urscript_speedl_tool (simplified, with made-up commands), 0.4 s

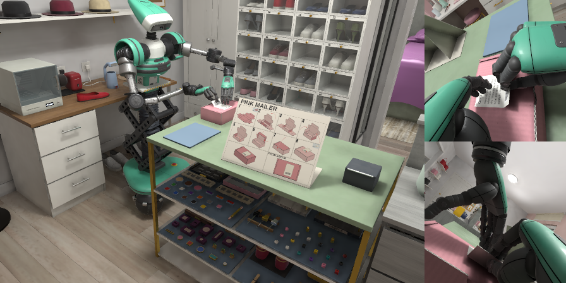R 40 645 1885, 64 61 -46, 50 -79 -36, 0, tips 15 42 123, 20 51 125, 7 50 124, -10 43 56, -22 42 51. L 91 644 1920, 2 100 6, 12 -7 99, 96, tips 15 22 117, 21 -116 118, 4 -116 119, -12 -117 116, -28 -112 96. Base. Camera 1594, 1 44 90, 100 -3 0

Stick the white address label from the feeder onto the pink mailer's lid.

right: speedl(in_tool([0.000, 0.000, 0.000, 0.00, 0.00, 0.00]), a=5)
right: rq_move(255)
right: set_thumb([-0.003, 0.000, 0.002])
right: set_index([0.000, 0.000, 0.000])
right: set_middle([0.000, 0.000, 0.000])
right: set_ring([0.000, 0.000, 0.000])
right: set_little([0.000, 0.000, 0.000])
left: speedl(in_tool([0.001, -0.003, 0.047, 0.00, 0.00, 0.00]), a=5)
left: rq_move(0)
left: set_thumb([0.000, 0.000, 0.000])
left: set_index([0.000, 0.000, 0.000])
left: set_middle([0.000, 0.000, 0.000])
left: set_ring([0.000, 0.000, 0.000])
left: set_little([0.000, 0.000, 0.000])
set_base([0.000, 0.000, 0.000])
